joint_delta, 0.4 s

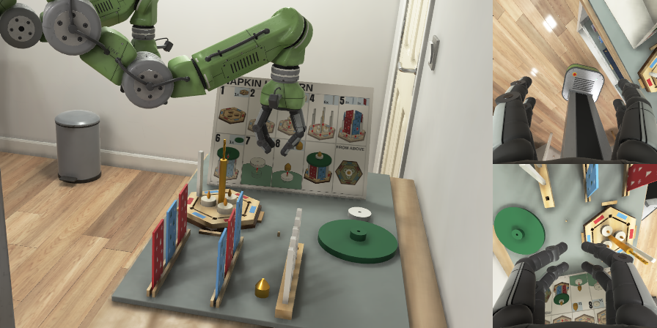R joints 12 -3 43 76 113 156 -34, 488 -285 215, 0 0 -100, -70 71 1, 20, tips 18 -18 146, 18 18 146, -18 18 147, -18 -18 147. L joints -6 -54 78 86 125 142 -128, 345 171 222, 0 0 -100, 20 -98 0, 126, tips 18 74 147, 18 -74 147, -18 -74 147, -18 74 147. Torso joints 835. Base. Camera -198 -1298 657, 48 80 -37, 87 -49 7

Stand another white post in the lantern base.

R647571431450597377387501t500500500i500500500m500500500r500500500 L500500500500499500500500 B500500500
